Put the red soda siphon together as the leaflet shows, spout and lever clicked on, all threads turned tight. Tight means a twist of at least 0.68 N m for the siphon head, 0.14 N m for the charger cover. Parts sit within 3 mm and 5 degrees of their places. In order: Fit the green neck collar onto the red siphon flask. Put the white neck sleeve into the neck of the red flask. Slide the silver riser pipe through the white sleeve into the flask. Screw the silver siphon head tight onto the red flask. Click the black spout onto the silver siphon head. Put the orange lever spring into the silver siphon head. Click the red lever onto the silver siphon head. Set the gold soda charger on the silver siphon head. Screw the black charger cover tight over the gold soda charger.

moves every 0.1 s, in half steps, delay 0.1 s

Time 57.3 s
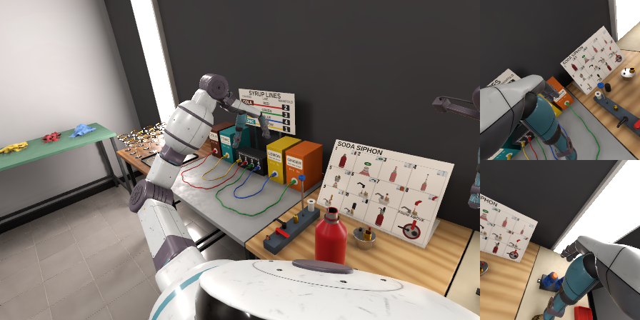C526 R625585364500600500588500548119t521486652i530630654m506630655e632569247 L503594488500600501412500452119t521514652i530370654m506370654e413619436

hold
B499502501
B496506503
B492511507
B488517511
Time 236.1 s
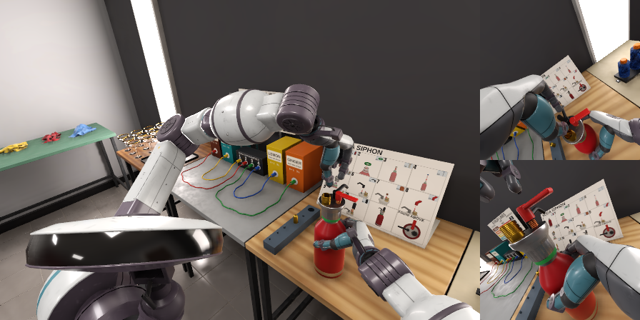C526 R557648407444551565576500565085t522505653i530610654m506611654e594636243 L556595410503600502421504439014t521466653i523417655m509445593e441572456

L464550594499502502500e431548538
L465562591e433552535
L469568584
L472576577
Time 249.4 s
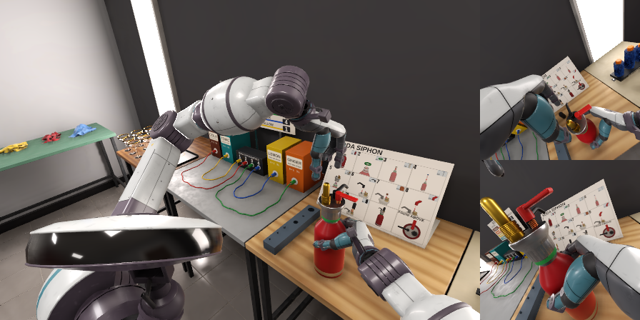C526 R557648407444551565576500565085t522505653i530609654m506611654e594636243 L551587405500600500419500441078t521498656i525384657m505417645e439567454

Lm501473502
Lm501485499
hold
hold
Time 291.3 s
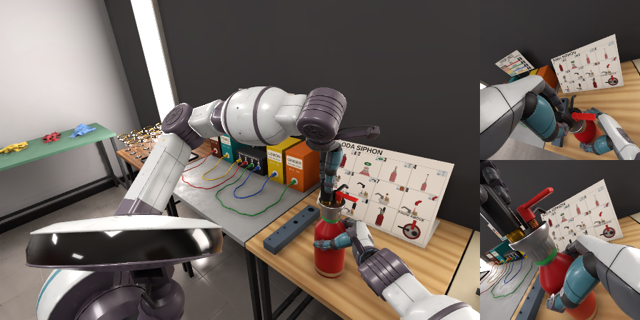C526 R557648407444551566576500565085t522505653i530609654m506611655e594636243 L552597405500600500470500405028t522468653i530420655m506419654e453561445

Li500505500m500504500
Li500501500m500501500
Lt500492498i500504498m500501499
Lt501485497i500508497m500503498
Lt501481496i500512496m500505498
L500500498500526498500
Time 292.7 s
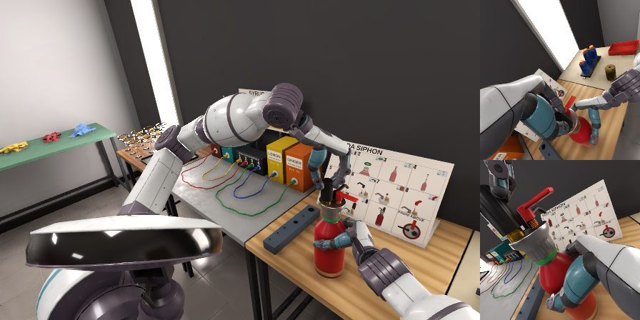C526 R557648407444551566576500565085t522505653i530609654m506611655e594636243 L552598403500600501400500503022t523466653i530425654m505422654e437585462

L499500502496602499500e530570513
L500500502496602501500
L499500502498604500500
L499500502498606500500e582546482
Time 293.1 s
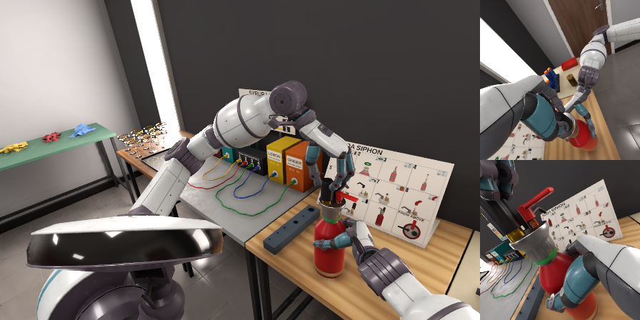C526 R557648407444551566576500565085t522505653i530609654m506611655e594636243 L551598404500600501426499568022t523466653i530425654m505422654e445598463

L500500502498608500500
Re500500498 L500500502498608500500t499481495e600518463
L500502502500608502500
Re500500500 L500502502500598502500e581480455
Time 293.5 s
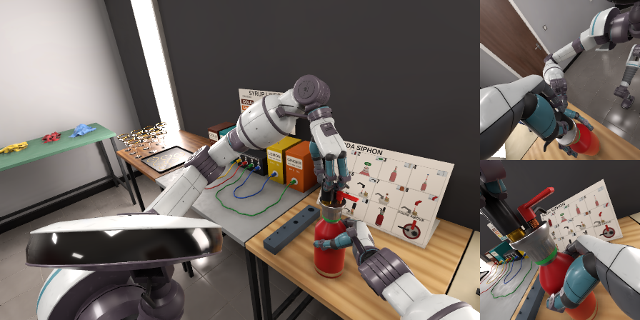C526 R557648407444551566576500565085t522505653i530609654m506611655e594635243 L551598404501600500492500600022t523466653i530425654m505422654e464604457

Rt500531498i501481500m500489499 L502502500500578502500e561466462
Re500500500 L502500500502562501500e535450468
L502502500502556501500e513420470
L500502502502544501500e500414475
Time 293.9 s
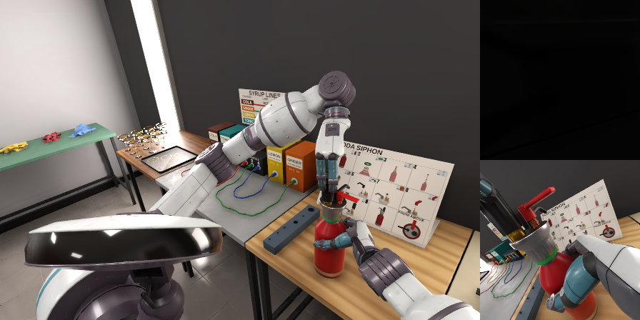C526 R557648407444551565576500565085t522505653i531609655m506611655e594635243 L551598404501600499540500592022t523466653i530425654m505422654e471594450

hold
Le497476495
Lt498481495m501507497
hold
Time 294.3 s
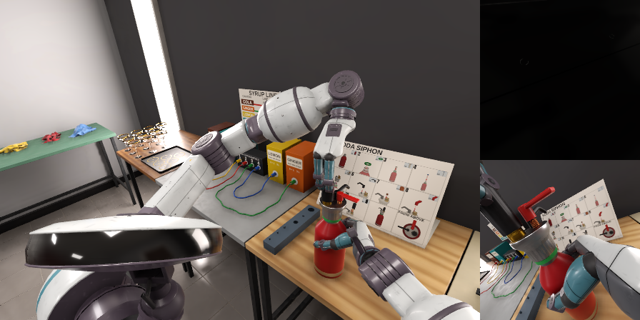C526 R557648407444551565576500565085t522505653i531609655m506611655e594635243 L550598405500600500548500588022t522465653i530425654m505422654e470587449

Lt498486496i499509497m501506497
Lt500495499i500503499m500502499
Lt501500500i500499500m499500500
Lt501501500
L502500500500492500500m500499500
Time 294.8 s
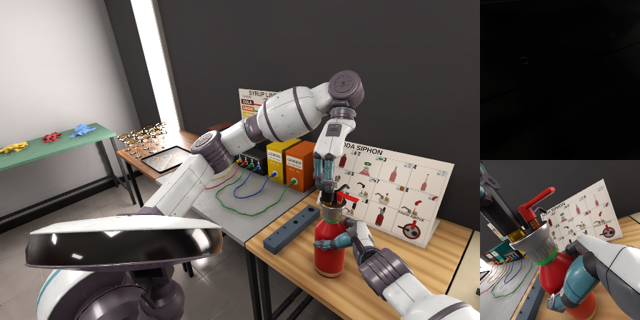C526 R557648407444551565576500565085t522505653i531609655m506611655e594635243 L550598405500600500548500588025t522467653i531423654m505420654e470587449

L502500500500458500500t500501500i500499500
L502500500500420500500t500503500i500497500m500497500e427490537
L498500500500398500500t499507500i500490500m500492500
L498498500498394499500t499507500i499487500m500491500e389480542
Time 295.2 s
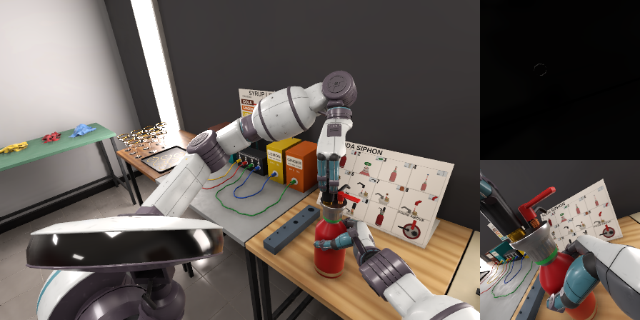C526 R557648407444550565576500565085t522505653i531609655m506611655e594635243 L551598404499600501514499599030t523469653i531420655m505418655e458585454

L500498498498394499500t499504500m501494500
L501496498497394497500t499500500i499497500e386460522
L501498498499394496500
L501496498499394496500i500502500e399442499
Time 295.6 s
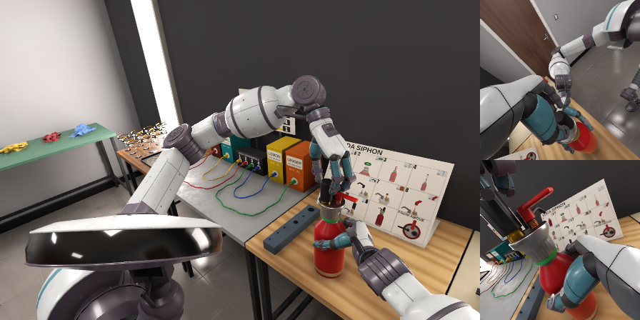C526 R557648407444551565576500565085t522505653i531609655m506611655e594635243 L551598404498600501443498582043t521474653i530410655m506411655e437577459

L501498498499400496500t500499500m500501500
L503498497499406496500e432424474
Rt501531498i498482499 L503498497500408498500
L502498500501408498500
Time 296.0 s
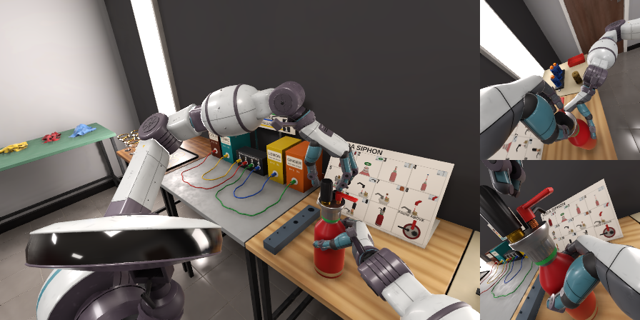C526 R557648407444551565576500565085t521505653i531609655m506611655e594635243 L552598404499600500404499527041t521473653i530411655m506411655e424563455

L502500500501408498500e492438461
L502500500501408498500e519460470
L502500501502406500500e551488483
L504500501502402501500e584512491
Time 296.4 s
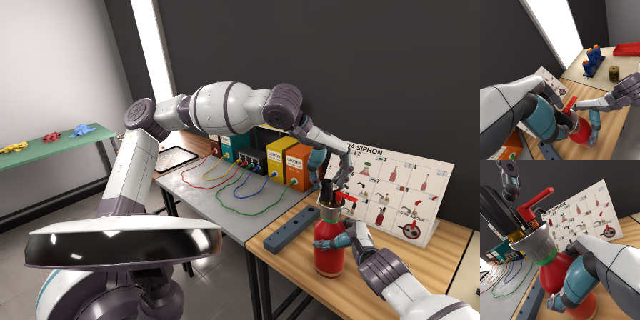C526 R557648407444551565576500565085t521505653i530609655m505611655e594635243 L552598404500600499407499464041t521473653i530411655m506412655e427554449

L504502501502396501500e612532495
L504502501503394503500e619524482
L502502501503402503500
L500500500505438503500
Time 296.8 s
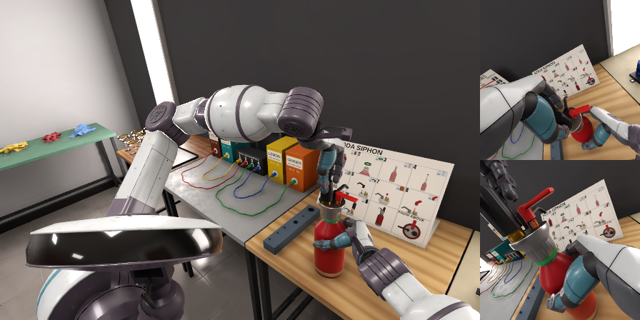C526 R557648407444551565576500565085t521505653i530609655m505611654e594635243 L552598405501600498453499412041t521473653i530411655m506412655e447559446

hold
hold
hold
hold
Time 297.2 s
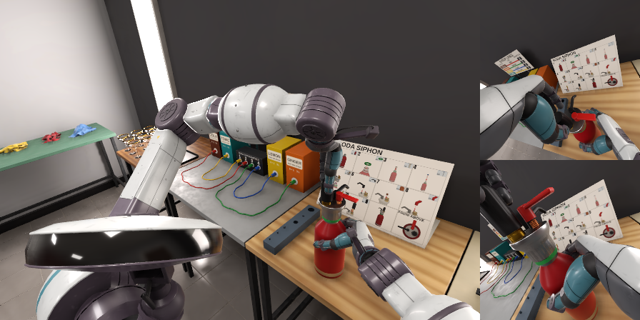C526 R557648407444551565576500565085t521505653i530609655m505611654e594635243 L552598405500600500470500405041t521473653i530411655m506412655e450557443

Lt500497500i500504500m500504500
Lt500495500i500505500m500505500
Li500505500m500505500
Lt500496500i500505500m500505500
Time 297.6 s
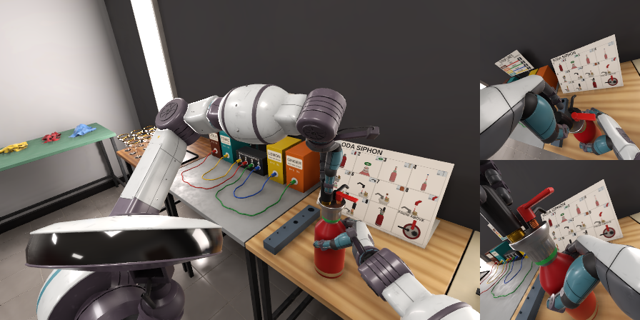C526 R557648407444551566576500565085t521505653i530609655m505611654e594635243 L552598405500600500470500405034t521469653i530415655m506415655e450557443

Lt500496500i500505500m500505500
Lt500501500i500505500m500505500
Li500505500m500505500
Li500505500m500500499
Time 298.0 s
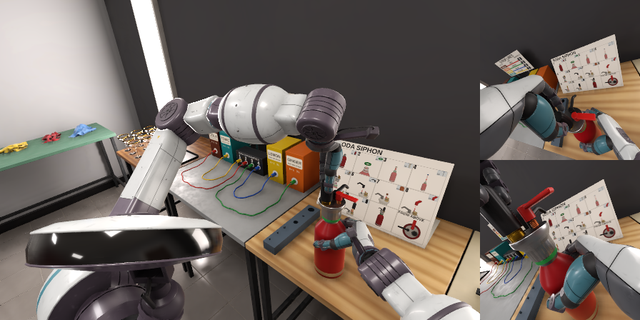C526 R557648407444551565576500565085t521505653i530609655m505611654e594635243 L552598405500600500470500405027t521468653i530421655m506420655e450557443

Li500506500
Lt500493499i500503499m500503499
Lt501485497i500507497m500506499
Lt502479495i500511496m500508498
L501500498500520500500t501485496i500509497m500506498
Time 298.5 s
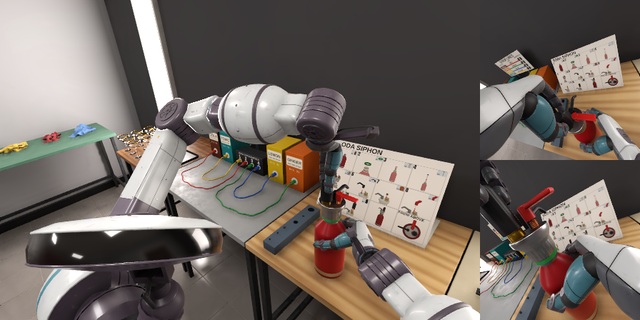C526 R557648407444551566576500565085t521505653i530609655m505611654e594635243 L552598405500600500470500405024t522467653i530423655m506422654e450557443

L501500498500550500500t501486497
L500500498498572500500e450540546
L496500499498580499500t501485496i499510497
L495500497498582499500t501482495i499511496m501507497
